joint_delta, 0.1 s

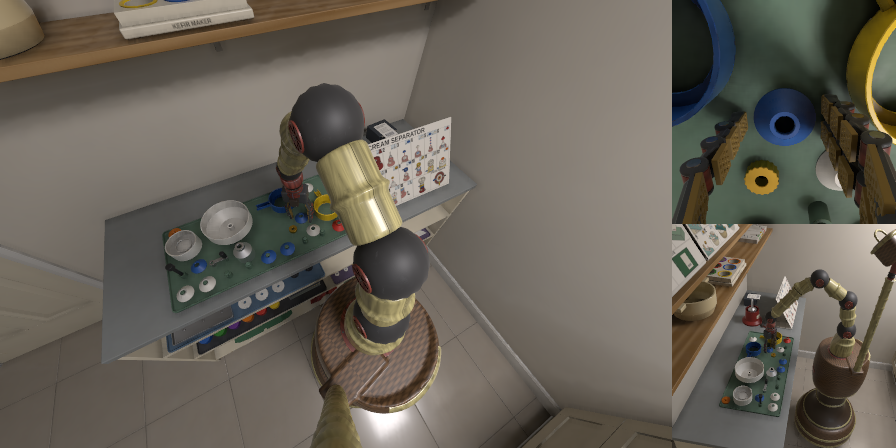R joints 11 10 37 97 0 35 -147, 533 -96 23, 0 0 -100, -70 -72 0, 69. Torso joints 143. Base. Camera 29 145 821, 40 -35 -85, -66 -75 0

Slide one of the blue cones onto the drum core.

R500501500499500500500491 B500500500
